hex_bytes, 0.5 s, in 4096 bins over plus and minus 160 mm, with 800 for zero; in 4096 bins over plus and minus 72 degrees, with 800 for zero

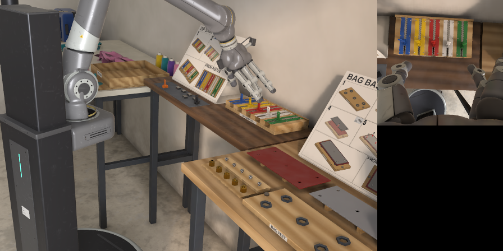R 224 413 1446, 42 88 22, 47 0 -88, 138, tips 0 -82 177, 30 124 157, 0 79 179, -30 125 157. Camera 1406, 2 37 93, 100 -5 0

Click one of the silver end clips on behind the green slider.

7802E78737C77F98284DE80088F7FD8008008008007067F8800800800
